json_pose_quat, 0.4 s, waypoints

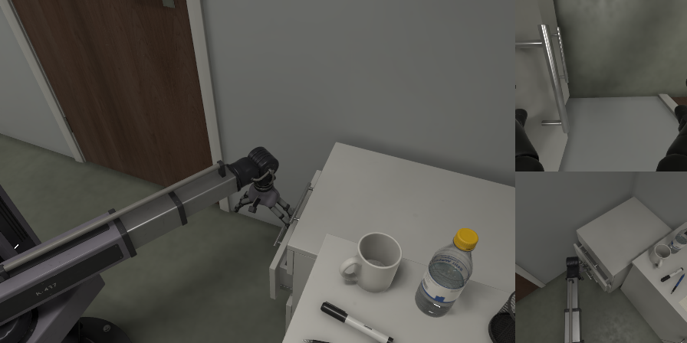R 444 639 406, -1 0 -100, -100 0 1, 126, tips 19 -94 133, 18 93 134, -18 91 135, -18 -94 134. Camera 811 -127 1485, -31 63 -71, 91 41 -4
{"arm": {"position": [0.444, 0.639, 0.406], "rotation": [0.002, 0.708, -0.707, -0.003], "gripper": 0.126, "thumb": [0.019, -0.094, 0.133], "index": [0.018, 0.093, 0.134], "middle": [-0.018, 0.091, 0.135], "ring": [-0.018, -0.094, 0.134]}}

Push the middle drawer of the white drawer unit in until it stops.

{"arm": {"position": [0.497, 0.640, 0.406], "rotation": [0.000, 0.707, -0.707, 0.000], "thumb": [0.019, -0.096, 0.132], "middle": [-0.018, 0.093, 0.134], "ring": [-0.018, -0.096, 0.133]}}
